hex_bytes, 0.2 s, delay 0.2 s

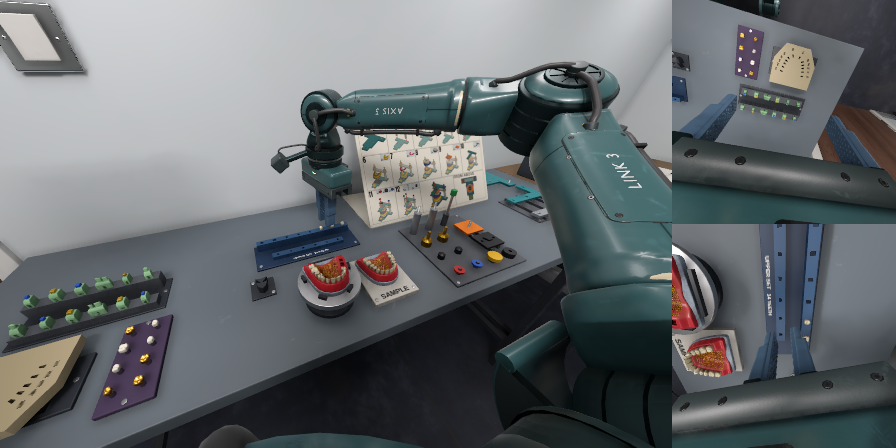R -21 269 409, 0 100 -1, -57 1 82, 17. L -384 90 131, 0 100 0, -92 0 -39, 110. Base. Head -23 35. Camera 347, 0 57 82, 100 0 0

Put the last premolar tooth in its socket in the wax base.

7F482F86F8027FA856D78800800800800800800000800800800800800
